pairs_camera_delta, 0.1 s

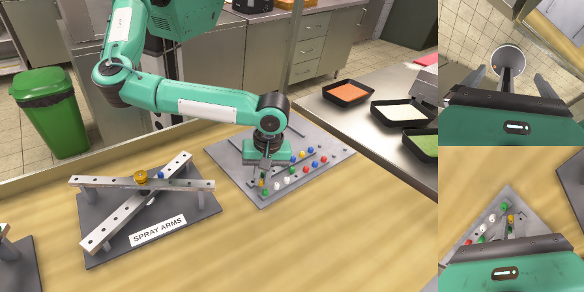R 111 89 685, 0 76 65, -100 -2 2, 14. L 140 -510 905, -1 77 64, -56 53 -64, 110. Base. Camera 549, 1 -76 -65

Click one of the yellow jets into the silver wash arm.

R: position x=-14 y=-15 z=-11 grip=-14 | L: position x=+0 y=+0 z=+0 rotation rx=+0.1 ry=+0.0 rz=+0.0 | base forward=+0 left=+0 turn_left=+0.0
